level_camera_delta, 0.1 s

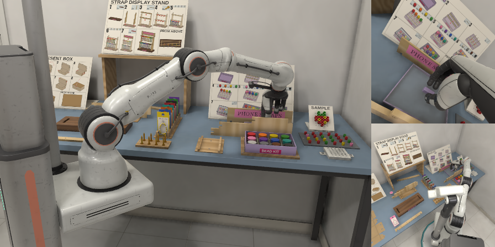R 380 496 1434, 1 100 5, 15 -5 99, 22, tips 22 45 177, 34 87 178, 9 88 178, -14 57 94, -30 56 84. Base. Camera 543, 0 34 94, 100 -1 0

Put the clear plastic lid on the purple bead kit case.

R500507500500500500501t500500500i500500500m500500500r500500500l500500500 B500500500
